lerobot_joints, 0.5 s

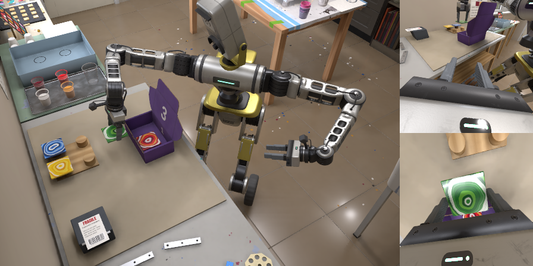R joints 124 74 -114 107 -89 93 74, 420 -395 146, 13 -12 -98, -68 -74 0, 89. L joints 97 91 -110 110 -12 66 -109, 348 241 160, 5 -98 -20, -98 -1 -19, 44. Torso joints 315. Base. Camera 1274 259 1196, -66 -21 -72, -31 95 0
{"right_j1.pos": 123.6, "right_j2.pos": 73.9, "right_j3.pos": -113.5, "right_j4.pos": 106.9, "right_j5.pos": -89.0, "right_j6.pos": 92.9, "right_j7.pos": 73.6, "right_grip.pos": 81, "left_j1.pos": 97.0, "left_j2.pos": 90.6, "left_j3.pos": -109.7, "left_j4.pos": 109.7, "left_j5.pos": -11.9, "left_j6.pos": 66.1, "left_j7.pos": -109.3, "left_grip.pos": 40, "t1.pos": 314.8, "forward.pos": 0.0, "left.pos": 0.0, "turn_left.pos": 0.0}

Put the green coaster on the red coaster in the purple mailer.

{"right_j1.pos": 125.3, "right_j2.pos": 76.3, "right_j3.pos": -111.4, "right_j4.pos": 130.5, "right_j5.pos": -85.5, "right_j6.pos": 95.3, "right_j7.pos": 94.4, "right_grip.pos": 73, "left_j1.pos": 96.9, "left_j2.pos": 90.6, "left_j3.pos": -109.8, "left_j4.pos": 109.7, "left_j5.pos": -11.9, "left_j6.pos": 66.1, "left_j7.pos": -109.4, "left_grip.pos": 40, "t1.pos": 315.4, "forward.pos": 0.0, "left.pos": 0.0, "turn_left.pos": 0.0}
